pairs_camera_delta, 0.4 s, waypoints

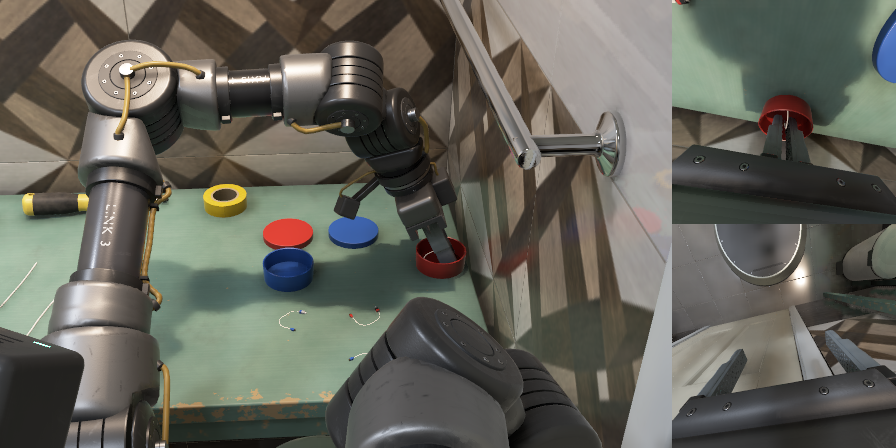R 106 295 615, 1 84 54, -6 -54 84, 110. L 142 38 1127, 43 75 51, -4 -54 84, 7. Camera 666, -1 -84 -55

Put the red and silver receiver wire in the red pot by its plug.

R: position x=+0 y=+0 z=+0 | L: position x=-14 y=-41 z=-27 rotation rx=+0.1 ry=+0.0 rz=+0.0 grip=+1
